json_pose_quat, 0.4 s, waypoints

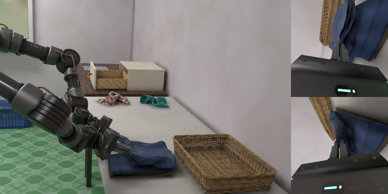R 672 -87 109, 87 27 -41, -42 0 -91, 5. L 668 40 108, 87 -28 -40, -42 0 -91, 5. Base. Camera 458 -1363 666, 21 95 -24, 98 -20 6
{"right": {"position": [0.672, -0.087, 0.109], "rotation": [0.458, -0.643, 0.537, -0.295], "gripper": 0.005}, "left": {"position": [0.668, 0.040, 0.108], "rotation": [0.293, -0.537, 0.643, -0.461], "gripper": 0.005}, "base": [0.000, 0.000, 0.000]}

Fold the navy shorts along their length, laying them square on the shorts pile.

{"right": {"position": [0.665, -0.087, 0.101], "rotation": [0.463, -0.640, 0.536, -0.297], "gripper": 0.004}, "left": {"position": [0.662, 0.040, 0.101], "rotation": [0.298, -0.534, 0.642, -0.462]}}
